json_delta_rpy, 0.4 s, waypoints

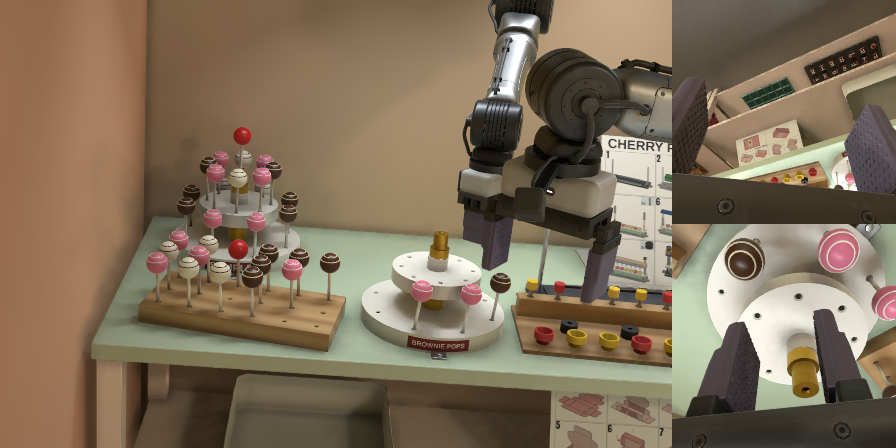R 49 -224 181, 3 3 -100, 100 -4 3, 39. L 561 100 366, 0 0 -100, 0 -100 0, 94. Base. Camera 1417 456 724, -77 -54 -34, -60 80 8

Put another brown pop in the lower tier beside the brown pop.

{"right": {"position": {"x": 82.5, "y": -136.2, "z": 2.3}, "rotation": {"roll": 5.0, "pitch": 0.8, "yaw": 8.3}}, "left": {"position": {"x": 0.2, "y": -0.1, "z": 0.2}}}
